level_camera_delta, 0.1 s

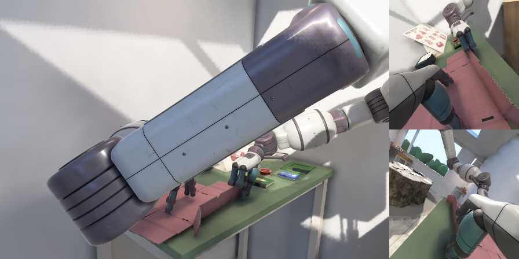R 157 437 980, -30 90 -31, -63 -43 -64, 4, tips 24 27 133, 30 52 80, 7 51 80. L -33 429 924, -2 100 -1, -45 -2 -89, 119, tips 21 14 152, 30 -129 154, 6 -130 155. Base. Camera 1267, 1 21 98, 100 -3 0

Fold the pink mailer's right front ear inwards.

R500501500500500500499t500500500i500500500m500500493 L500517506500498499500t501499500i500500500m500500500 B500500500
